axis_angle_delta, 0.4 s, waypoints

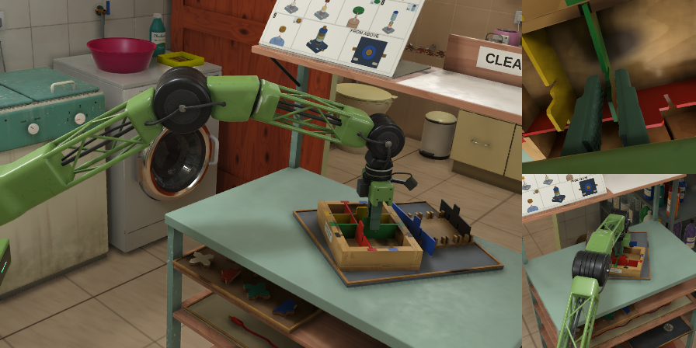R 1110 -36 51, 5 0 -100, 0 -100 0, 15. Base. Camera 611 -1364 767, 14 91 -39, 99 -13 7

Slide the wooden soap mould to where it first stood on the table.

position: -0.8 0.2 4.0; rotation: -0.16 0.08 -0.98 7.7; gripper: 1.4
base: 0.0 0.0 0.0
